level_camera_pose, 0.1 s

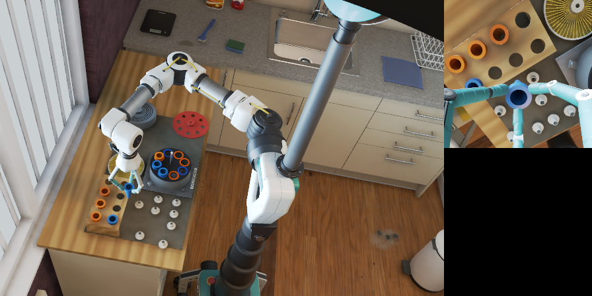R -140 1435 951, -1 100 0, 94 1 35, 32, tips 0 -21 198, 20 12 199, -19 12 199. Base. Camera 1610, 11 77 63, 99 -14 0
R465859488499600500594501535032t500500500i500500500m500500500 B500500500

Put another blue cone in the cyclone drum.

R481856500500600500594500535017t500514496i480488493m518488493
